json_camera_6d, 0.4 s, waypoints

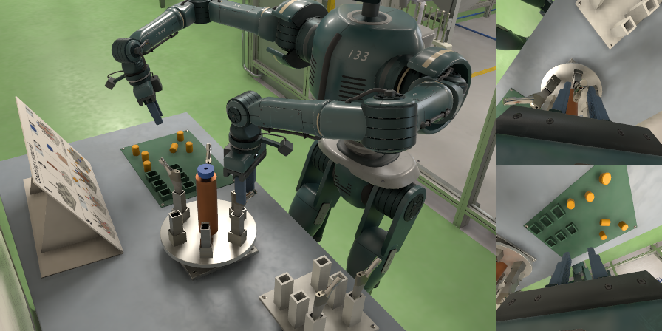R -254 -138 1439, 28 76 59, -18 -56 81, 32. L -6 61 1123, -1 83 56, -45 50 -74, 31. Base. Camera 895, 1 -82 -57
{"right": {"position": [-0.254, -0.138, 1.439], "rotation": [-0.943, 0.332, 0.021, -0.178, -0.559, 0.810], "gripper": 0.032}, "left": {"position": [-0.006, 0.061, 1.123], "rotation": [0.892, 0.260, -0.371, -0.452, 0.500, -0.738], "gripper": 0.031}, "base": [0.000, 0.000, 0.000]}

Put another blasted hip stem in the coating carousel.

{"right": {"position": [-0.254, -0.138, 1.439], "rotation": [-0.943, 0.332, 0.021, -0.179, -0.559, 0.810], "gripper": 0.032}, "left": {"position": [0.115, 0.094, 1.071], "rotation": [1.000, 0.025, -0.017, -0.028, 0.564, -0.825], "gripper": 0.034}, "base": [0.000, 0.000, 0.000]}
